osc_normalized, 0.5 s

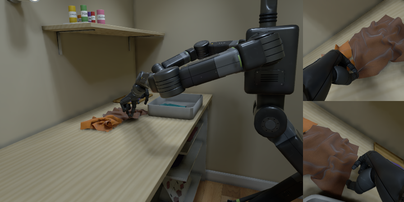R 656 -154 858, 0 10 -99, 99 -10 -1, 20, tips 15 23 124, 15 71 126, 6 43 74, -10 40 66, -21 39 59. L 626 57 843, 0 -11 -99, -100 -4 1, 0, tips 16 -41 125, 16 -55 126, 7 -45 63, -10 -43 56, -22 -42 51. Base. Camera 77 1053 1191, 38 -89 -24, -92 -39 -2

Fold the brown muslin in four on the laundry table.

[-0.003, 0.028, -0.226, 0.000, 0.000, 0.000, 0.59, 0.000, 0.000, 0.000, 0.000, 0.000, 0.000, 0.000, 0.000, 0.000, 0.000, 0.000, 0.000, 0.000, 0.000, 0.000, 0.001, -0.002, -0.001, 0.000, 0.000, 0.000, 1.00, 0.000, 0.000, 0.000, 0.000, 0.000, 0.000, 0.000, 0.000, 0.000, 0.000, 0.000, 0.000, 0.000, 0.000, 0.000, 0.000, 0.000, 0.000]
